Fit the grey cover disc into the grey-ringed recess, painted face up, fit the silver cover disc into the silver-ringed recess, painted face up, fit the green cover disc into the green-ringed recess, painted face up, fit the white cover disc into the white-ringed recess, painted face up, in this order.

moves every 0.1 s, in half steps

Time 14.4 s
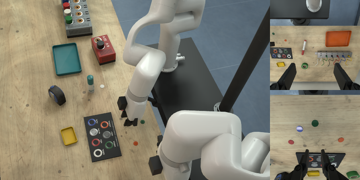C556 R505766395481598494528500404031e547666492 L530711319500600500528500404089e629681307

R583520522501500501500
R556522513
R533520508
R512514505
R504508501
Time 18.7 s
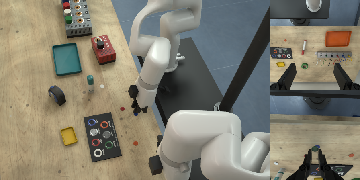C556 R515770410481598494531500405017e542667508 L531711319500600500528500404089e629681307

R438482419500492500500
R437488418499492501500
R435492416499492501500
R434500418499492501500
R436504419499492501500
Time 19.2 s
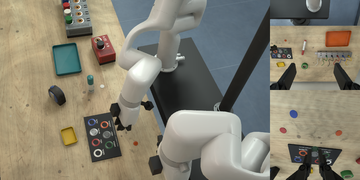C556 R497766386481598493538501408017e551668480 L531711319500600500528500404089e629681307

R442510428497492500500
R452516437497492500500e506536419
R467522459499494501500
R482520478499496501500
R491512492
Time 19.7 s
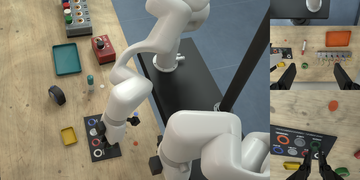C556 R487770372481598491544500410017e553676462 L530711319500600500528500404089e629681307

R497506497
hold
hold
hold
hold
R501508501
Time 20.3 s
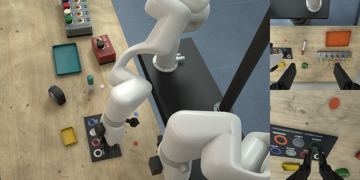C556 R487771372481598491544500410017e553676461 L531711319500600500528500404089e629681307

R501516501
R500518500
R500510500
R500504500
R500502500500500500513
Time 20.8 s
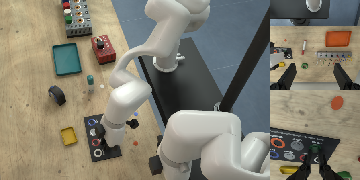C556 R487774372481598491544500410017e553677460 L530711319500600500528500404089e629681307

hold
hold
hold
hold
hold
R505488513500498500500
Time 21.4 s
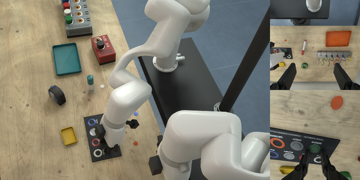C556 R487774372481598491544500410030e553677460 L530711319500600500528500404089e629681307

R508474529499498501500
R508464559497498503500
R512468587499498504500
R512476606497498506500
R512486606497496506500
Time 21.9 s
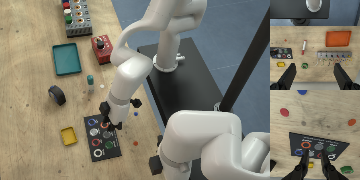C556 R489766392478597488546499411030e549668482 L531711319500600500528500404089e629681307

R509496609499496504500
R506498609499496504500e457502642
R502500610499496504500e471516639
R498502609499496504500e489526631
R492504609497498506500e507532623
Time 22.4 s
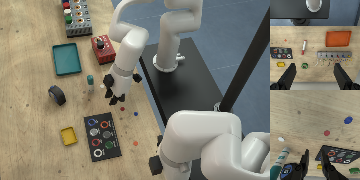C556 R490766420474595484549499413030e540669518 L531711319500600500528500404089e629681307

R486508610500498506500e522538612
R477512596e526536587
R468516582501500501500
R461518557
R460514529 L500500500
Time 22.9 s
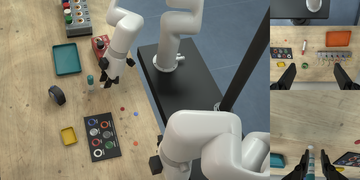C556 R482770440472595483550499414030e545677538 L531711319500600500528500404089e629681307

R465512509
R473508500
R487504496
hold
R499500499
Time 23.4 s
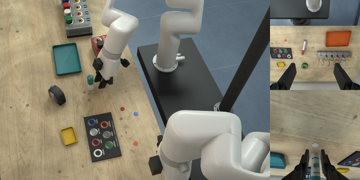C556 R478771441472595484550500413030e543675534 L530711319500600500528500404089e629681307

hold
hold
hold
R499512499
R499522499
R500522497
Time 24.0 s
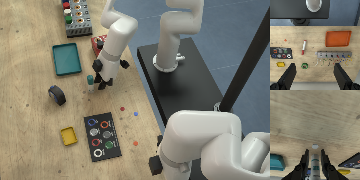C556 R477774440472595484550500413030e543674532 L530711319500600500528500404089e629681307

R500512500
R500506500
hold
hold
R500502500500500500490
R500502500500500500484
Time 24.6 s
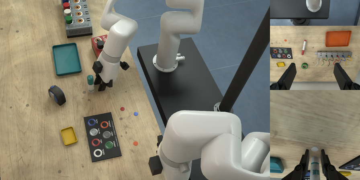C556 R477775440472595484550500413030e542673530 L531711319500600500528500404089e629681307

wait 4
R500504500500500500496
hold
hold
R512496505
R526490505
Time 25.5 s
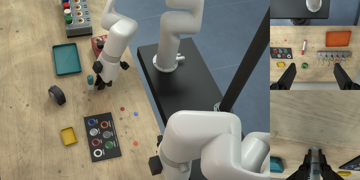C556 R478775440472595484550500413017e543673531 L530711319500600500528500404089e629681307

R536476487
R539470463
R534470436
R523474413
R511480399
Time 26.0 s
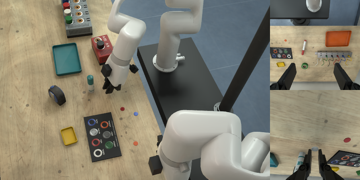C556 R487768429472595484550500413017e542672528 L530711319500600500528500404089e629681307

R501486398
R496490398
R491492397
R488494397
R484496396
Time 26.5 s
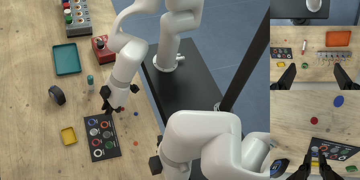C556 R487766405472595485550501413017e543666499 L530711319500600500528500404089e629681307

R481498399
R477500400
R476504399e539534381
R476508402e525542393
R474514413e507544409
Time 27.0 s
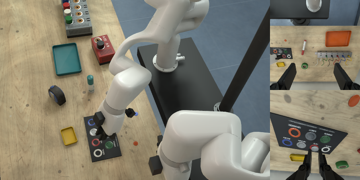C556 R482766376472595484550500413017e554673467 L531711319500600500528500404089e629681307

R473516429e495542428
R475518453
R482514472
R487508491
R494504497
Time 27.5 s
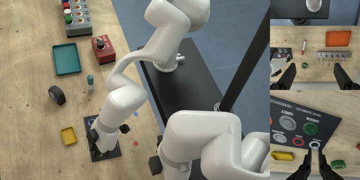C556 R478770364472595484550500413017e553680455 L530711319500600500528500404089e629681307

hold
hold
hold
hold
R497508500
R497516500
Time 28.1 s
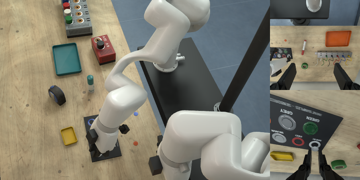C556 R477771364472595484550500413017e552680455 L531711319500600500528500404089e629681307

R499518501
R500510500
R500504500
R500504500500500500513
R500500500
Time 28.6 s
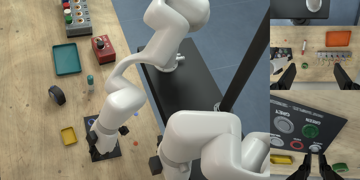C556 R477773364472595484550500413022e552681454 L530711319500600500528500404089e629681307

hold
hold
hold
hold
R500480500
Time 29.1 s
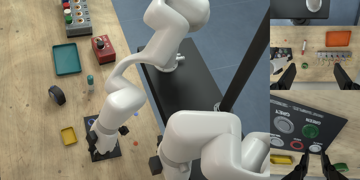C556 R477773364472595484550500413030e552681454 L530711319500600500528500404089e629681307

R500458500
R503428503
R509416511e507474536
R514404518e509470546
R512406525
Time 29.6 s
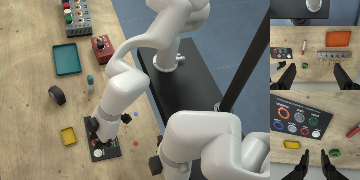C556 R479753367472594483550500414030e553675463 L530711319500600500528500404089e629681307

R511426526
R511446521
R510472512
hold
hold
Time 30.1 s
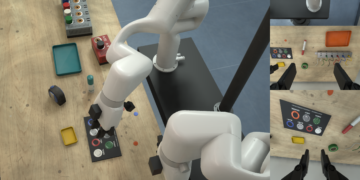C556 R481743371472595483550500413030e552671471 L530711319500600500528500404089e629681307

hold
hold
hold
hold
hold
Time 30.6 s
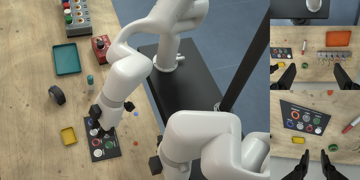C556 R481743371472595484550500413030e552671471 L530711319500600500528500404089e629681307

hold
hold
hold
hold
hold
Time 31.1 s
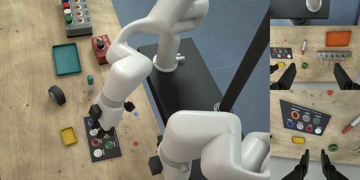C556 R481743371472595484550500413030e552671471 L530711319500600500528500404089e629681307

done
